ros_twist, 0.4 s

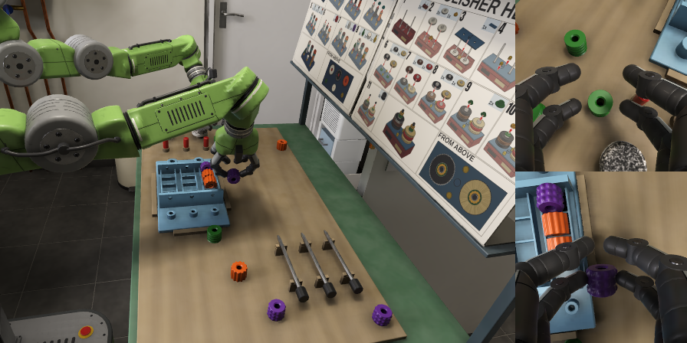R 592 14 107, 6 42 -91, 99 -11 1, 7, tips 18 -13 145, 18 10 144, -18 21 146, -18 -21 146. L 604 299 87, 33 -67 -66, -90 -44 0, 36, tips 18 26 147, 18 -26 146, -18 -27 146, -18 26 146. Base. Camera 424 -713 582, 25 80 -54, 97 -24 9

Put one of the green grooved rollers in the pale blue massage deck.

right_twist: {linear: {x: -0.104, y: 0.014, z: -0.011}, angular: {x: -0.09, y: 0.01, z: 0.20}}
right_gripper: {position: 0.007}
right_thumb: {thumb_x: 0.000, thumb_y: 0.000, thumb_z: 0.000}
right_index: {index_x: 0.000, index_y: 0.000, index_z: 0.000}
right_middle: {middle_x: 0.000, middle_y: 0.000, middle_z: 0.000}
right_ring: {ring_x: 0.000, ring_y: 0.000, ring_z: 0.000}
left_twist: {linear: {x: -0.001, y: 0.000, z: 0.001}, angular: {x: 0.00, y: 0.00, z: 0.00}}
left_gripper: {position: 0.036}
left_thumb: {thumb_x: 0.000, thumb_y: 0.000, thumb_z: 0.000}
left_index: {index_x: 0.000, index_y: 0.000, index_z: 0.000}
left_middle: {middle_x: 0.000, middle_y: 0.000, middle_z: 0.000}
left_ring: {ring_x: 0.000, ring_y: 0.000, ring_z: 0.000}
cmd_vel: {linear: {x: 0.000, y: 0.000}, angular: {z: 0.000}}
